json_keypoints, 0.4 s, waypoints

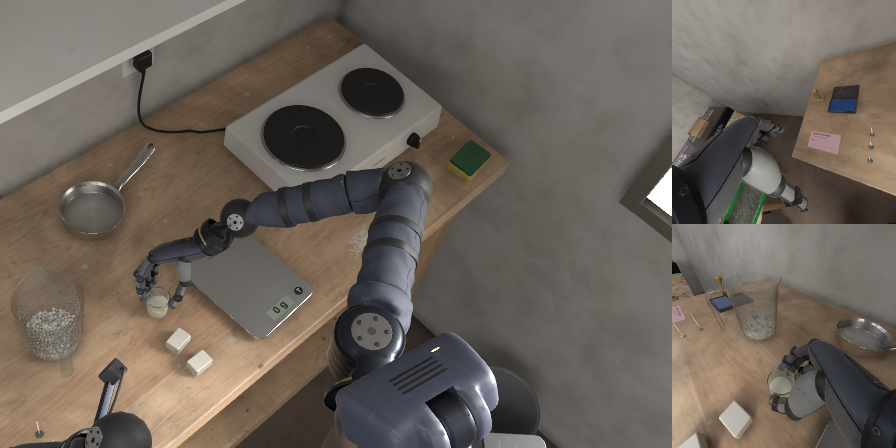R 390 -457 49, 15 55 -82, 97 -26 0, 38, tips 15 21 124, 21 73 125, 4 73 125, -12 68 122, -27 70 110. L 509 -10 318, 0 0 -100, -100 0 0, 96, tips 15 12 123, 21 -106 124, 4 -106 125, -13 -107 122, -28 -104 102. Camera 355 361 1468, -17 -58 -80, -98 2 20
{"right": {"points": [372.5, -523.8, 147.1, 362.2, -449.9, 48.7, 418.0, -464.9, 48.6], "thumb": [15.1, 20.7, 124.1], "index": [21.4, 73.4, 125.4], "middle": [4.1, 73.4, 125.4], "ring": [-12.2, 67.9, 121.7], "little": [-27.3, 70.4, 109.6]}, "left": {"points": [509.1, -10.0, 438.1, 451.1, -10.1, 318.2, 567.1, -9.9, 318.1], "thumb": [15.0, 12.0, 123.1], "index": [21.1, -105.6, 124.2], "middle": [4.0, -106.2, 125.3], "ring": [-12.6, -106.9, 121.5], "little": [-28.1, -104.3, 102.2]}}

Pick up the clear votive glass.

{"right": {"points": [372.6, -523.7, 149.1, 369.6, -451.8, 50.7, 410.8, -462.9, 50.6], "thumb": [16.1, 34.3, 121.3], "index": [20.3, 64.3, 123.5], "middle": [4.2, 67.4, 123.6], "ring": [-12.2, 65.9, 121.7], "little": [-27.3, 68.5, 109.5]}, "left": {"points": [509.0, -9.7, 438.3, 450.9, -9.8, 318.3, 566.9, -9.6, 318.3]}}
